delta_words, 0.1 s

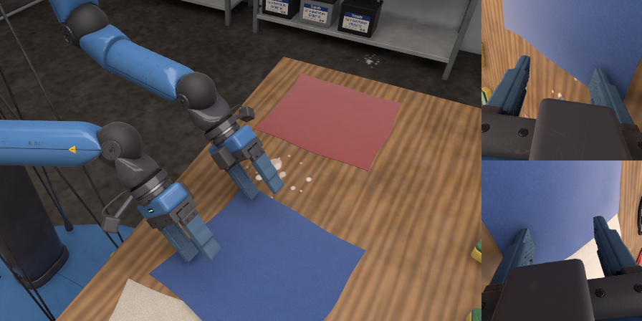R -69 624 426, 57 70 -43, 56 -71 -43, 70. L 44 624 571, 57 70 -44, -55 72 43, 70. Camera 667, 0 69 72, 100 0 0

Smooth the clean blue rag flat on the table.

R right 2 down 12 near 4 tipleft 1 open 2 L right 2 down 12 near 2 tipleft 1 open 2
